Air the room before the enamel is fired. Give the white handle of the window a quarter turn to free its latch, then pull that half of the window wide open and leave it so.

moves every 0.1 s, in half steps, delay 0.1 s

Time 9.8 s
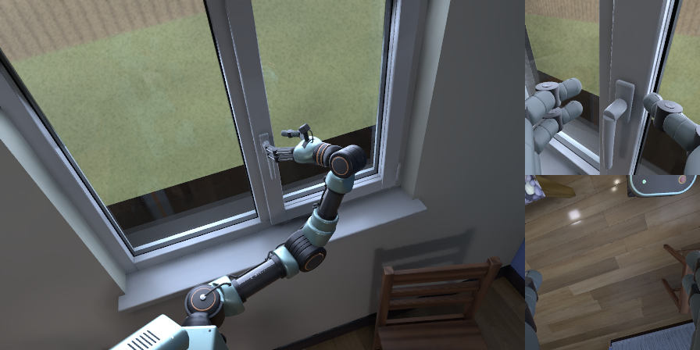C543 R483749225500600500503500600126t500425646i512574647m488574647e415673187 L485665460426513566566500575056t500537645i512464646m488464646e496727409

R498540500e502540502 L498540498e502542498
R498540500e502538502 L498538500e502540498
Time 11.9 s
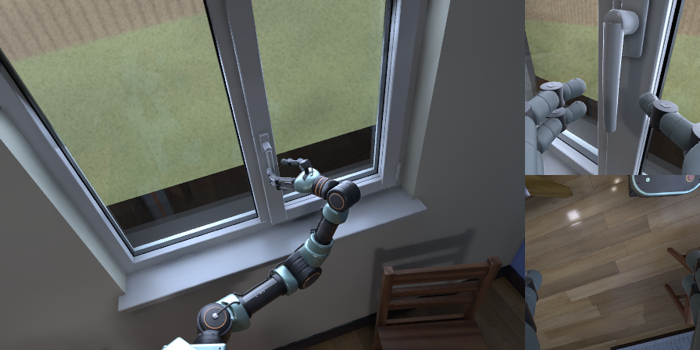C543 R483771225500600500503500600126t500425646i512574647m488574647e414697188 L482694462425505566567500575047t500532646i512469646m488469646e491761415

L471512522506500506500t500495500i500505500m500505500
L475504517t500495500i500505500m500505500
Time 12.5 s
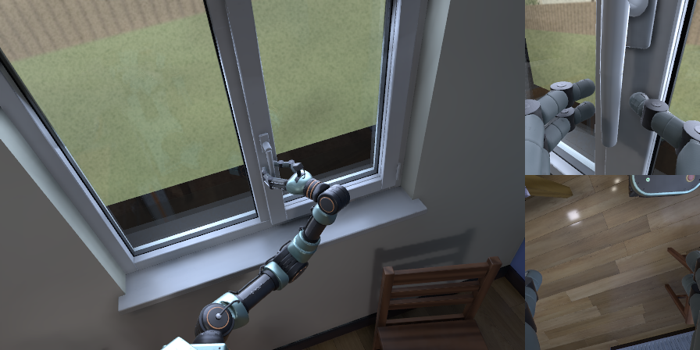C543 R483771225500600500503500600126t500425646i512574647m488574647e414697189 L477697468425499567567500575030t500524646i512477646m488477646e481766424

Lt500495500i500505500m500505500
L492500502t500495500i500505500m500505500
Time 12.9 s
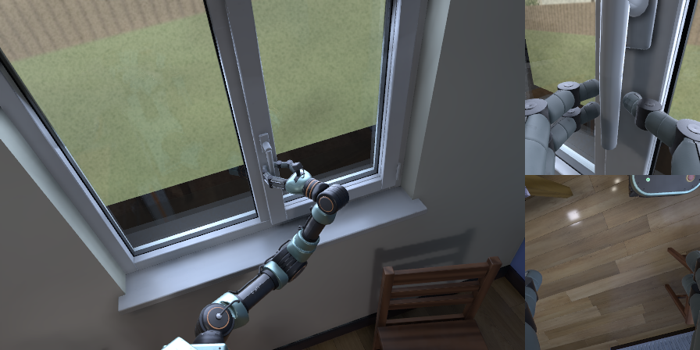C543 R483771225500600500503500600126t500425646i512574647m488574647e414697189 L476697468425499567567500575018t500518646i512483646m488483646e481766425

Lt500495500i500505500m500505500
L496498502t500495500i500505500m500505500
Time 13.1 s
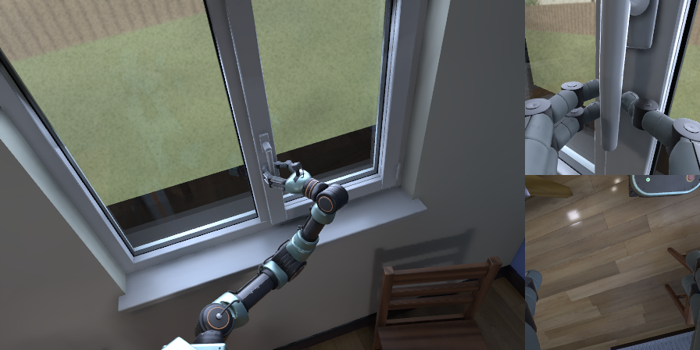C543 R483771225500600500503500600126t500425646i512574647m488574647e414697189 L476697468425499567567500575012t500515646i512485646m488485646e480766425

L506498506502500492500t500495500i500505500m500505500
L520498507505500482500t500495500i500505500m500505500
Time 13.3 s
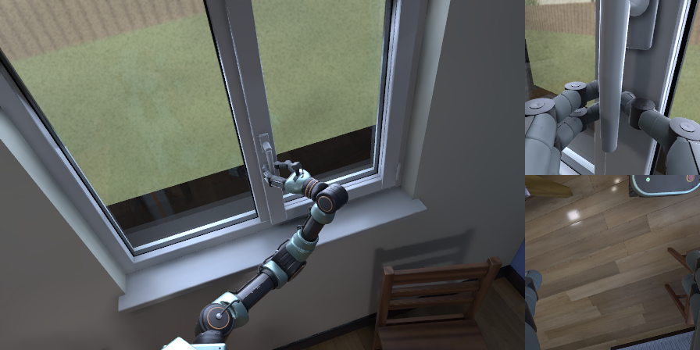C543 R483771225500600500503500600126t500425646i512574647m488574647e414697189 L476697469425499567567500575007t500512646i512488647m488488647e480766425

L530494508508500471500t500495500i500505500m500505500
L539492510510500465500t500498499i500504498m500505498
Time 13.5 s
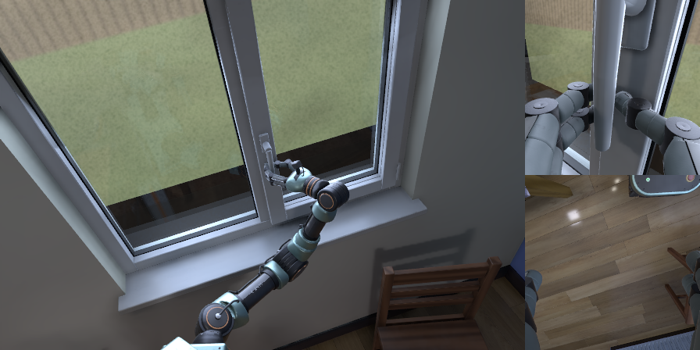C543 R483771225500600500503500600126t500425646i512574647m488574647e414697189 L477697469425502566566495575004t500509646i512488648m488487648e483764423

L545490512510500463500t500493496i500511495m500514494
R504500502 L543488510510500463500t500486491i500518491m500522490
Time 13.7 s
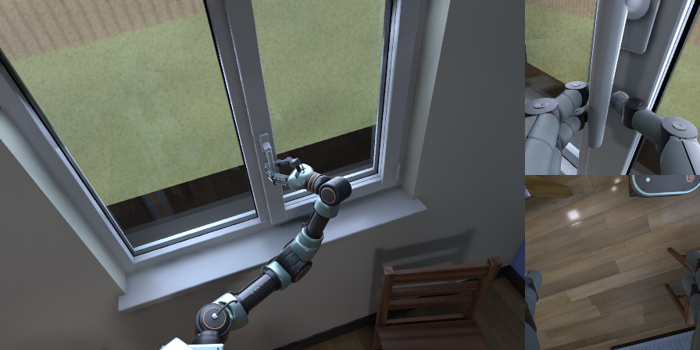C543 R482771225500600500503500600126t500425646i512574647m488574647e414697189 L479696470426509566564484575005t500506645i512486649m488482650e487760420

L538486508512502463500t500483489i500523489m500526488
L534482508512502461500t500488492i500521490m500523490
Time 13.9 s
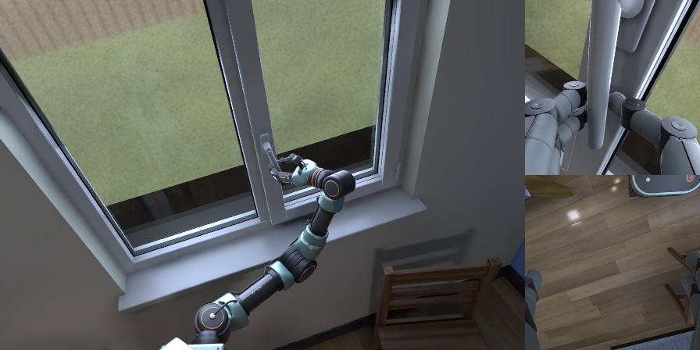C543 R483771225500600500503500600126t500425646i512574647m488574647e414697189 L482695471427517566561473574000t500501642i512486648m488485648e490755417

L532480506512502461500m500520491
L534478502512502461500t500490494i500518492m500517492
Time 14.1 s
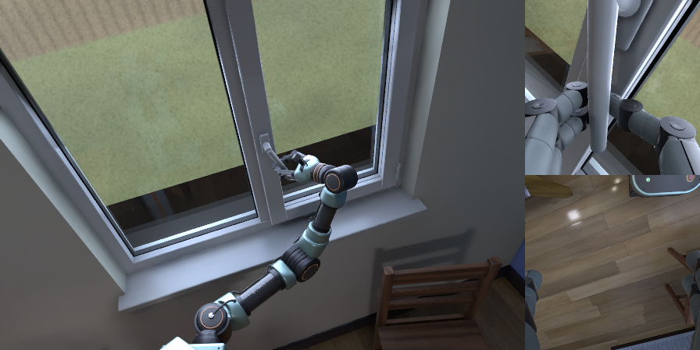C543 R483771225500600500503500600126t500425646i512574647m488574647e414697189 L485694472430523567557462573000t500499641i512489646m488489647e492750414

L534476500512502461500i500517493m500516493
L532474500512500461500
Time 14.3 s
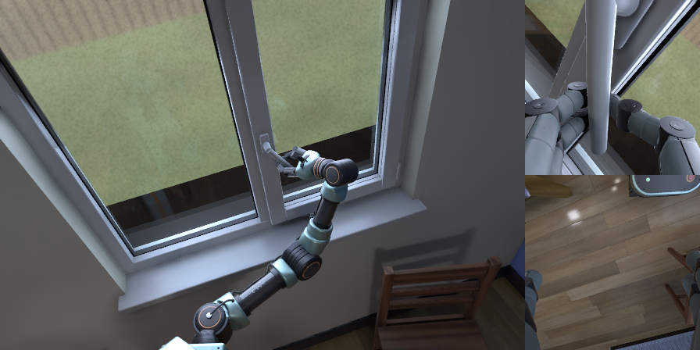C543 R483771225500600500503500600126t500425646i512574647m488574647e414697189 L487693473434530569552452571000t500499640i512490646m488490646e493744412

L530472500512500461500
L528470498510502461500
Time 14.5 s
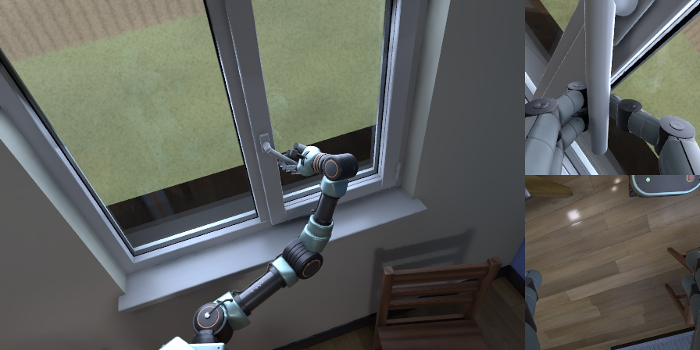C543 R483771225500600500503500600126t500425646i512574647m488574647e414697189 L490691474438536570544442569000t500499640i512490646m488490646e494738410

L526470499510502461500
L524468497512502461500
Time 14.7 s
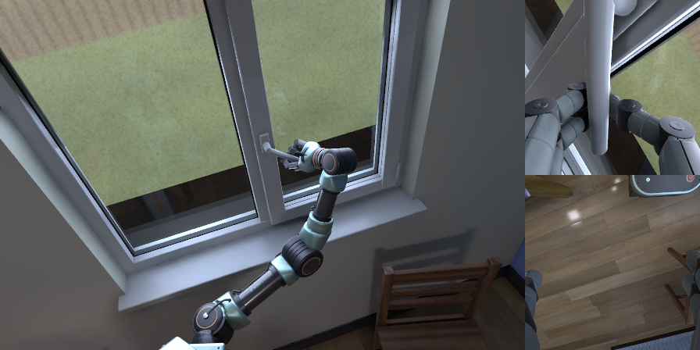C543 R483771225500600500503500600126t500425646i512574647m488574647e414697189 L492688474444541571536434566000t500499640i512490646m488490646e494733408

L522466497512500461500m500515494
L520464497512500461500t500491495
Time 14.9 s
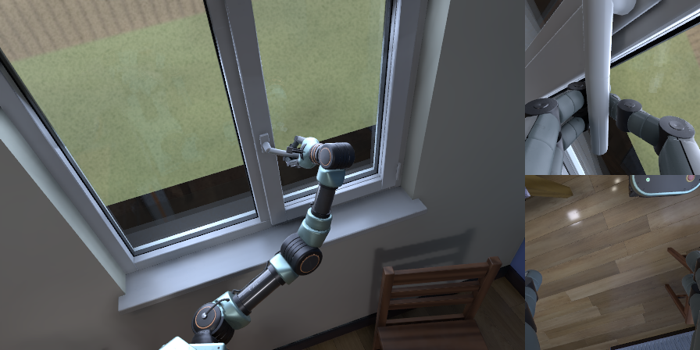C543 R483771225500600500503500600126t500425646i512574647m488574647e414697189 L493686475450546573527428564000t500499640i512490646m488490646e493728407

L518460495512502461500
L516458495512502459500
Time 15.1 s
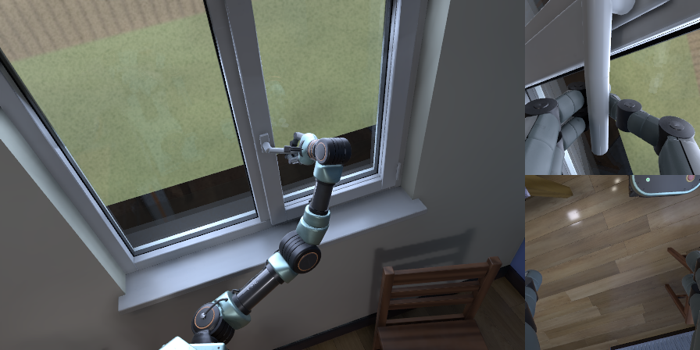C543 R483771225500600500503500600126t500425646i512574647m488574647e414697189 L494683475456549575516422561000t500498640i512490646m488491646e492724406

L512458493512502461500t500492495i500518492m500515494
L504458496512500463500t500492496
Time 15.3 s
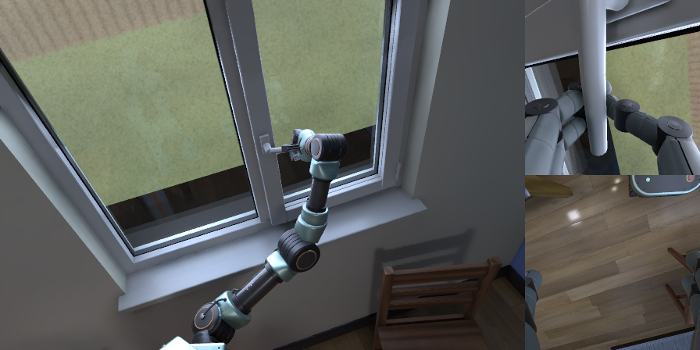C543 R483771225500600500503500600126t500425646i512574647m488574647e414697189 L496680475463552577506419558000t500496639i512491646m488492646e491720405

L500464498510500469500i500519492
L500470498507500474500t500492495
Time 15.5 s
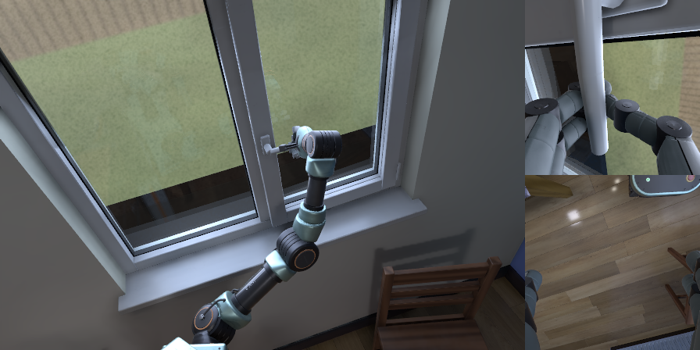C543 R483771225500600500503500600126t500425646i512574647m488574647e414697189 L497677475470553579495416554000t500496639i512491646m488492646e490717404

L500478496505500484500i500518492m500517492
hold
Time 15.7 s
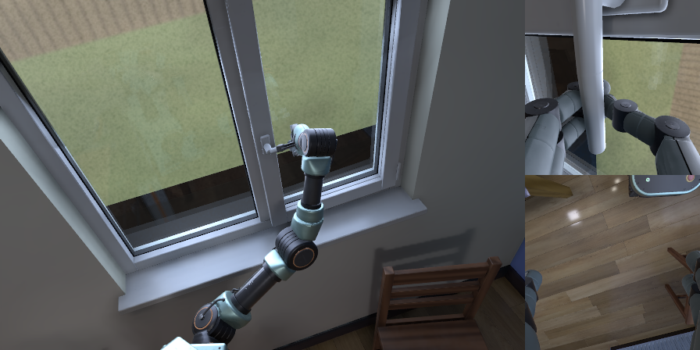C543 R483771226500600500503500600126t500425646i512574647m488574647e414697189 L497676475475554580488416553000t500495639i512489647m488490647e490716404

L503480490t500494496
R500502492
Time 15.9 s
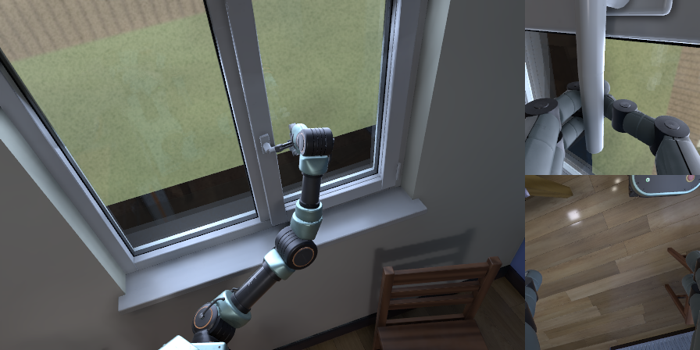C543 R483771226500600500503500600126t500425646i512574647m488574647e414697189 L496675476476554581486416552000t500494639i512489647m488490647e490716404

hold
L507482480502500496500
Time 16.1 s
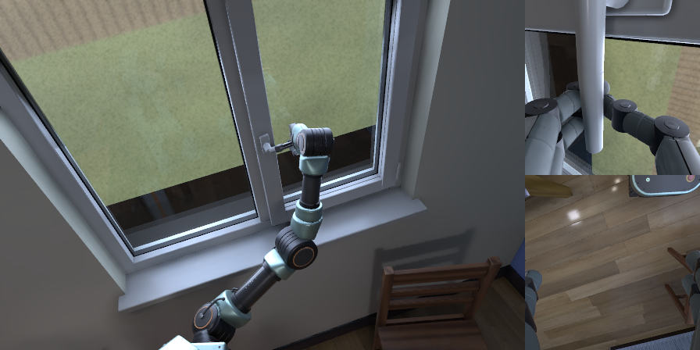C543 R483771226500600500503500600126t500425646i512574647m488574647e414697189 L496675476476554581486416552000t500494639i512489647m488489647e490716404

L512484469504500496500
L520488455506498494500
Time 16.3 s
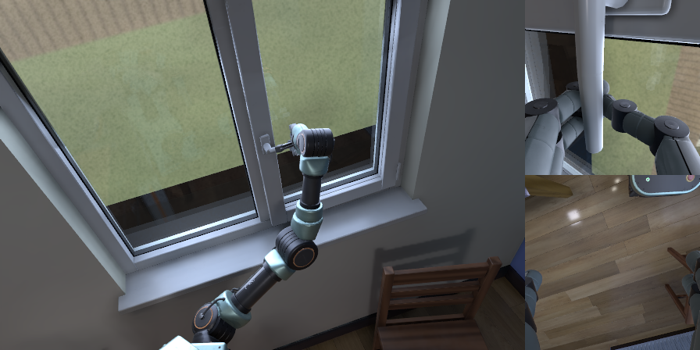C543 R483771226500600500503500600126t500425646i512574647m488574647e414697189 L496675475476553581486415551000t500494639i512489647m488489647e490717404

L525492445508496494500
L531500436510496493500
